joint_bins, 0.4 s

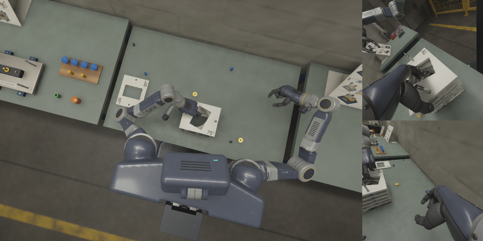R joints 70 77 -62 76 110 -94 -24, 459 -332 290, -27 32 -91, 77 64 0, 19, tips 16 23 124, 15 71 125, 6 44 74, -10 40 66, -22 39 60. L joints 48 46 -71 119 80 -93 -38, 315 59 178, 0 -2 -100, 15 99 -2, 77, tips 15 -1 124, 24 -92 125, 6 -93 126, -10 -41 63, -22 -40 57. Torso joints 604. Base. Camera 142 65 1278, 11 2 -99, 24 -97 0

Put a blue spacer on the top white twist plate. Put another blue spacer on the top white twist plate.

128 128 128 128 128 128 128 52 128 128 128 128 128 128 128 128 128 128 128 128 128 128 128 107 156 161 131 157 118 156 205 128 128 128 128 128 128 128 128 128 128 128 129 128 128 128 128 128 128 128
